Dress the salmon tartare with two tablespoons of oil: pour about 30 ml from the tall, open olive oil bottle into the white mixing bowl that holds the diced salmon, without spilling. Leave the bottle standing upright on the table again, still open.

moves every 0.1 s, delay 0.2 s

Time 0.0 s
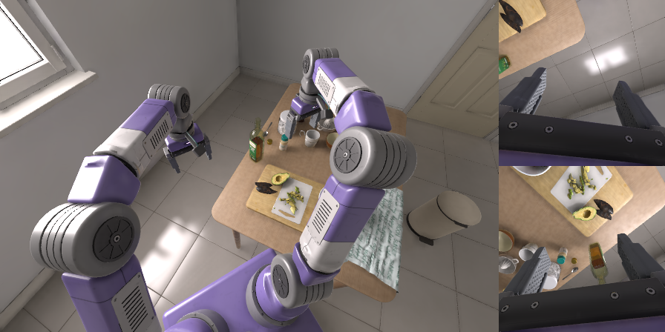C556 R542629374500600500413500451094e548570300 L454634344500600500413500450094e442576270

hold
R499504502501500501500
R497510505503499502500
R495520509506499504500
R492528513509499506500
R490536516511498508500
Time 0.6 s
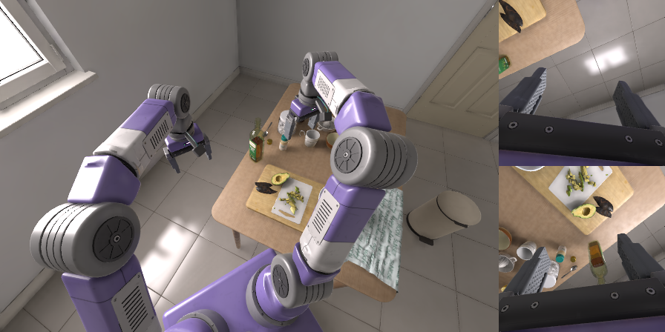C556 R541633377497600505413499450094e548570299 L454634344500600500413500450094e442576270

R488542519513497510500
R488544520515497511500
R487542520515497511500
R487540519515497511500
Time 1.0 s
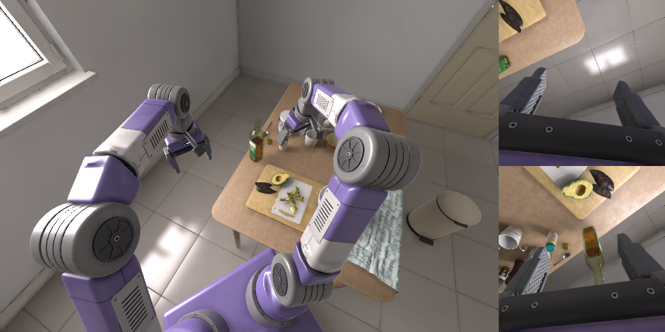C556 R536650384483596522416497447094e550571300 L454634344500600500413500450094e442576270

R488538518515497511500
R490536518516497511500
R490534517516497511500
R491531515515497510500
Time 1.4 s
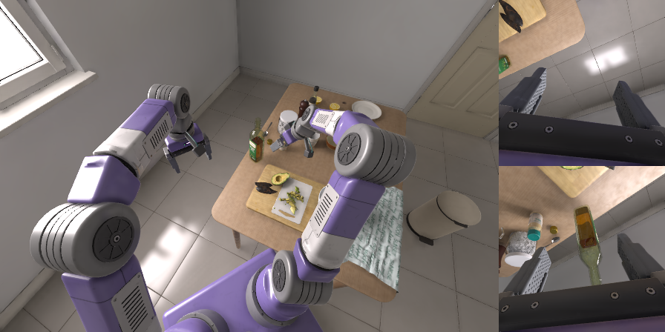C556 R531667392467585541419496442094e553575306 L454634344500600500413500450094e442576270

R492528513514497510500
R492526512514498510500
R493523511514498510500
R493520511513497510500
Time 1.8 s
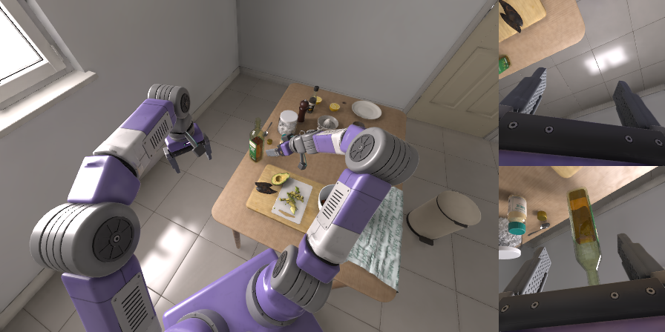C556 R527680398454570555421497438094e569588312 L454634344500600500413500450094e442576270

R494517511514497510500
R495515511515498510500
R498512509514498510500
R498510507512498509500
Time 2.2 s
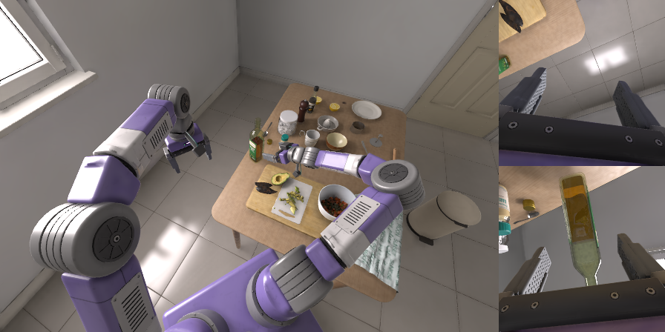C556 R524688402443551565424498435094e594622309 L454634344500600500413500450094e442576270

R497508505509499507500
R498506503506499504500
R499503501503499502500
R499501500501500501500
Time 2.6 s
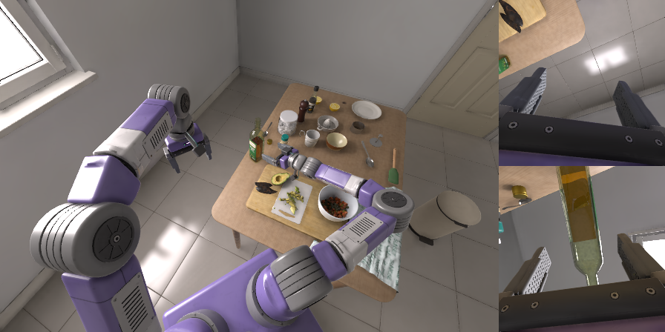C556 R523692404437535569426500433094e598641306 L454634344500600500413500450094e442576270

hold
R500500500
R500500501
R496501504
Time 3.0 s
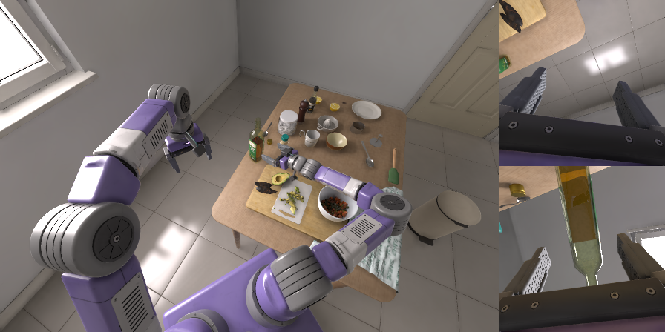C556 R523692404437534570426500433094e599643306 L454634344500600500413500450094e442576270

R492503509
R486505516
R481506522
R476507528
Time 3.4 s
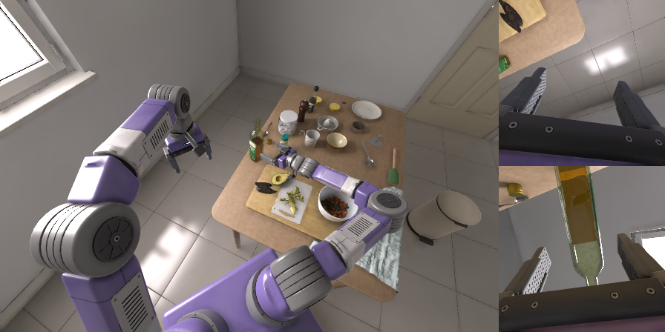C556 R520693408437534570426500433094e596645310 L454634344500600500413500450094e442576270

R473507532
R473505531
R476503527
R483502520
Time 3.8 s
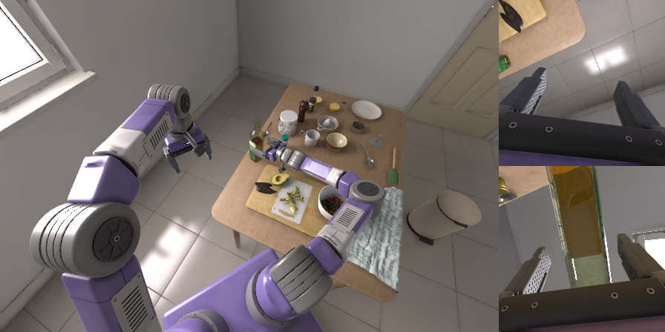C556 R509696421437534569426500433094e585648322 L454634344500600500413500450094e442576269

R489501513
R494500506
R498500502
hold
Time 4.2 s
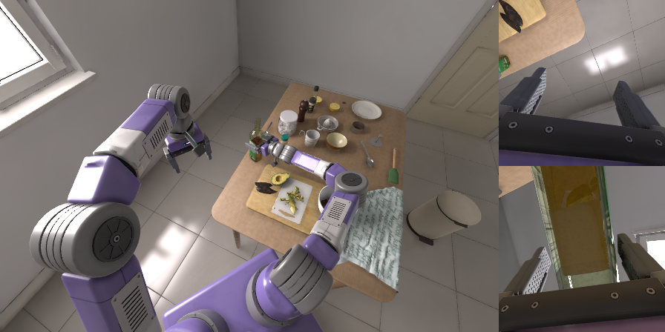C556 R503696427437534569426500433094e579648328 L454634344500600500413500450094e442576270

R501500500500500500460
R500500500500500500460
R500500500500500500460
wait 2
R500500500500500500460
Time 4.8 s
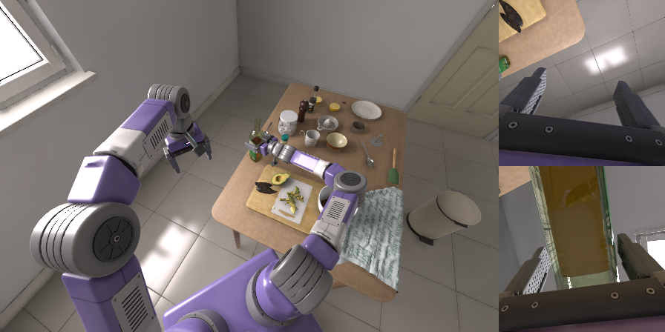C556 R503696427437534570426500433089e579648328 L454634344500600500413500450094e442576270

R501501501500500500460
R501501500500500500490
R501501500500500500490
R501501500500500500490
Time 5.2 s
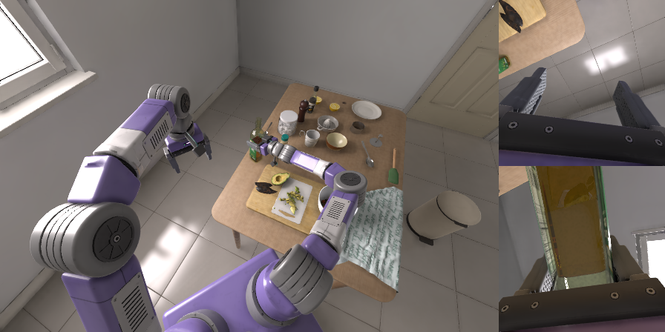C556 R503696427437534569426500433066e579648328 L454634344500600500413500450094e442576270

hold
hold
hold
hold
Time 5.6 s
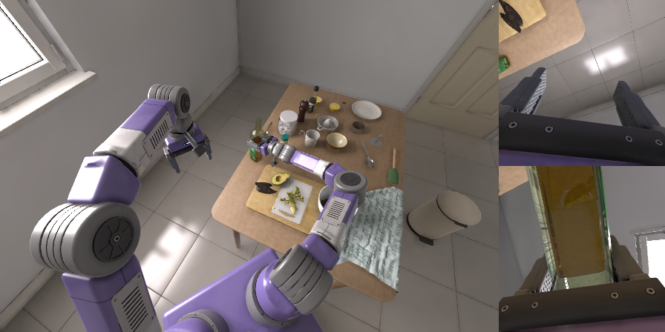C556 R503696427437534569426500433066e579648328 L454634344500600500413500450094e442576270

hold
R501495500
R501489500
R501478498
